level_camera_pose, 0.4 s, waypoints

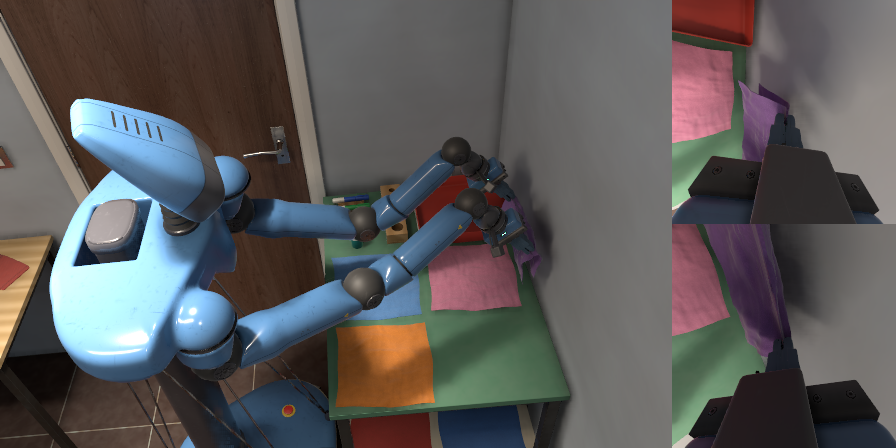R 355 1174 1081, 66 75 3, 75 -66 2, 2. L 349 1175 1279, 66 75 2, 75 -66 3, 3. Base. Camera 2217, -8 69 72, 99 11 0
R589794520566575503575434502002 L587794570566575502575434503003 B500500500

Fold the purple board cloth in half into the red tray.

R589792520566575502575434502001 L587792570566575502575434503004
